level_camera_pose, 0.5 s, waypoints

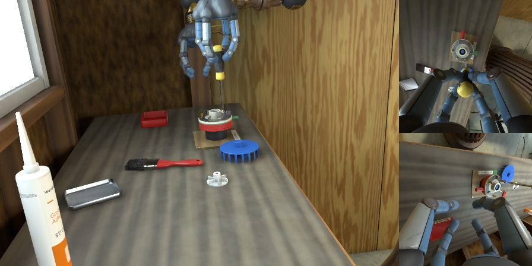R -25 240 1415, 3 91 -42, -65 -31 -69, 53, tips 0 -36 178, 37 0 179, 0 36 179, -36 0 179. L 44 158 1169, 0 100 0, 51 0 86, 26, tips 0 22 178, 21 1 178, 0 -23 178, -22 0 178. Base. Camera 1383, -3 32 95, 100 9 0
R494560604503591458435469431053t500500500i500500500m500500500r500500500 L511540542500600500551500586026t500500500i500500500m500500500r500500500 B500500500

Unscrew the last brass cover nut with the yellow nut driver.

L511540542500600500481500598030t500501500i501500500m500497500r499500500
